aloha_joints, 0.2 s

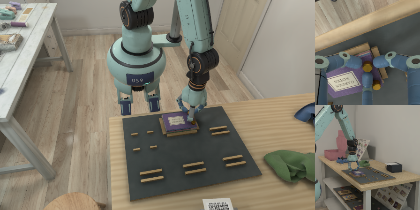R joints -21 25 118 -7 29 -12, 379 156 39, 0 0 -100, 78 63 -1, 22, tips 0 -19 132, 17 9 133, -17 10 133. Torso joints 260. Base. Camera 848 -93 615, -68 16 -72, 19 98 4
[-0.371, 0.444, 2.053, -0.117, 0.512, -0.212, 0.16, 0.000, -0.019, 0.132, 0.017, 0.009, 0.133, -0.017, 0.010, 0.133, 0.260, 0.000, 0.000, 0.000]

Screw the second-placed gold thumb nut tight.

[-0.371, 0.444, 2.053, -0.117, 0.512, -0.209, 0.10, 0.000, -0.014, 0.133, 0.012, 0.007, 0.133, -0.012, 0.007, 0.133, 0.260, 0.000, 0.000, 0.000]
